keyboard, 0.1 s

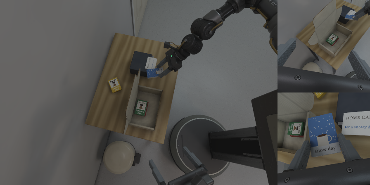R 94 825 366, -63 72 -30, -9 31 95, 57. L 82 550 -45, -42 61 68, 91 29 30, 110. Base. Camera 953, -2 96 28, 100 2 0

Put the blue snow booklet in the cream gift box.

R> a3 f1 s21 i2 e3 x1
